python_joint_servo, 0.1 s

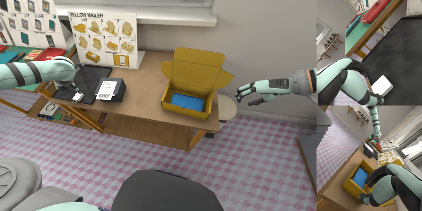R joints 57 79 -39 113 134 -65 -26, 479 -192 885, 3 17 -99, 17 97 17, 24, tips 12 21 104, 18 57 105, 3 58 105. L joints 67 95 -79 98 88 -92 151, 460 571 771, 0 0 -100, 4 -100 0, 56, tips 13 -5 105, 18 -74 105, 4 -74 105. Torso joints 149. Base. Head 14 45. Camera 200 21 1242, 49 17 -86, 24 -97 -6
right.servo_j([1.001, 1.378, -0.680, 1.971, 2.334, -1.135, -0.446])
right.gripper.move(0.024)
right.move_thumb(0.012, 0.021, 0.104)
right.move_index(0.018, 0.057, 0.105)
right.move_middle(0.003, 0.058, 0.105)
left.servo_j([1.163, 1.660, -1.374, 1.703, 1.535, -1.605, 2.636])
left.gripper.move(0.056)
left.move_thumb(0.013, -0.005, 0.105)
left.move_index(0.018, -0.074, 0.105)
left.move_middle(0.004, -0.074, 0.105)
torso.move(0.149)
base.move(0.000, 0.000, 0.000)
head.move(0.249, 0.782)

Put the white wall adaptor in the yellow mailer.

right.move_thumb(0.013, 0.021, 0.104)
right.move_middle(0.003, 0.058, 0.106)
left.servo_j([1.151, 1.650, -1.377, 1.696, 1.518, -1.587, 2.633])
left.move_index(0.017, -0.073, 0.105)
head.move(0.246, 0.782)
